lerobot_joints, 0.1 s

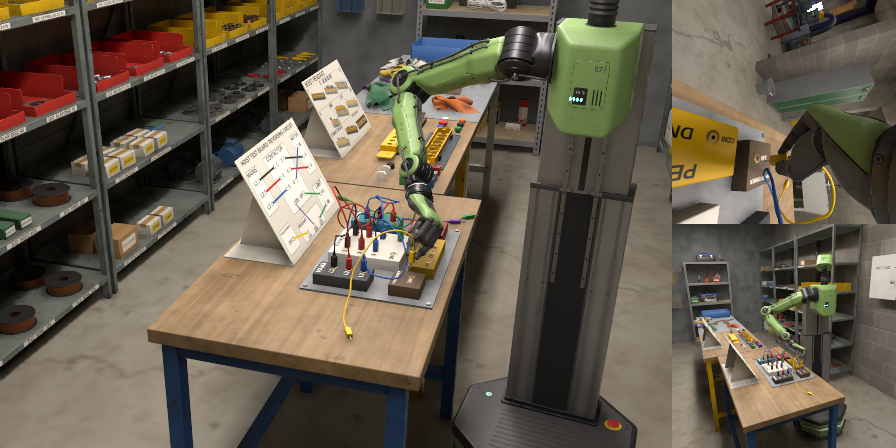R joints -46 62 119 -5 -3, 352 -317 891, 61 -22 -76, 46 88 12, 2, tips 12 34 124, 16 57 126, 6 45 62, -10 43 55. Torso joints 779. Base. Camera 1945 169 1676, -84 -36 -40, -40 92 1
{"j1.pos": -46.4, "j2.pos": 62.2, "j3.pos": 118.6, "j4.pos": -4.9, "j5.pos": -2.7, "grip.pos": 2, "thumb_x.pos": 12.1, "thumb_y.pos": 34.2, "thumb_z.pos": 124.0, "index_x.pos": 16.4, "index_y.pos": 56.7, "index_z.pos": 125.5, "middle_x.pos": 6.3, "middle_y.pos": 45.1, "middle_z.pos": 62.2, "ring_x.pos": -10.0, "ring_y.pos": 43.2, "ring_z.pos": 55.5, "t1.pos": 779.0, "forward.pos": 0.0, "left.pos": 0.0, "turn_left.pos": 0.0}

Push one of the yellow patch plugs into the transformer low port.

{"j1.pos": -48.4, "j2.pos": 66.8, "j3.pos": 116.0, "j4.pos": 3.3, "j5.pos": -2.0, "grip.pos": 0, "thumb_x.pos": 13.7, "thumb_y.pos": 45.3, "thumb_z.pos": 120.7, "index_x.pos": 18.1, "index_y.pos": 45.5, "index_z.pos": 121.7, "middle_x.pos": 6.3, "middle_y.pos": 45.1, "middle_z.pos": 62.1, "ring_x.pos": -10.0, "ring_y.pos": 42.8, "ring_z.pos": 55.9, "t1.pos": 778.7, "forward.pos": 0.0, "left.pos": 0.0, "turn_left.pos": 0.0}
